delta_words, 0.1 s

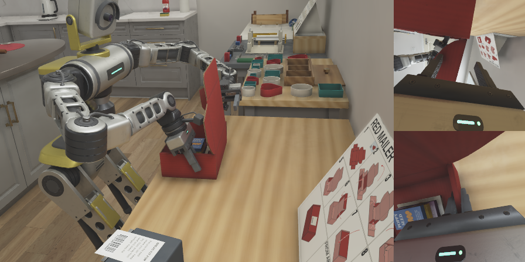R -27 529 958, 42 91 -8, -20 0 -98, 9. L 64 436 1187, -18 21 -96, 97 -9 -21, 75. Base. Camera 570, -2 40 92, 100 5 0

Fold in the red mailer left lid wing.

R down 4 near 1 cw 1 close 9 L up 7 near 26 tipaway 0 open 1 B500500500
